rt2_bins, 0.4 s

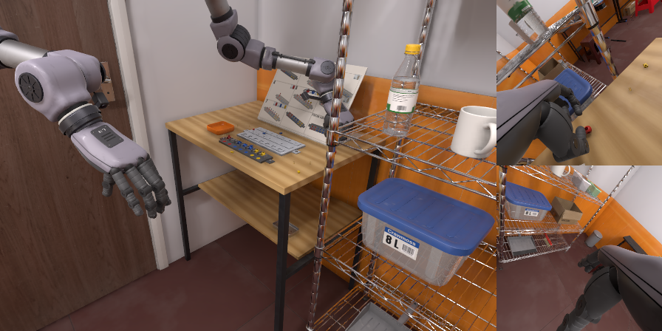R 167 -271 969, 0 0 -100, 100 0 0, 96, tips 15 -12 123, 26 105 124, 5 106 125, -16 106 122, -40 102 103. L 447 392 843, 0 -1 -100, -74 67 0, 8, tips 15 -30 109, 22 -63 110, 5 -43 74, -11 -40 66, -27 -38 59. Base. Camera 524 -649 1273, -31 83 -45, 94 34 -1

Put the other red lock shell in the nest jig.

0 128 128 128 128 128 128 0 128 128 128 128 128 128 128 128 128 128 128 128 128 128 128 132 129 124 129 129 133 232 128 128 128 128 128 128 128 128 128 128 128 128 128 128 128 128 128 128
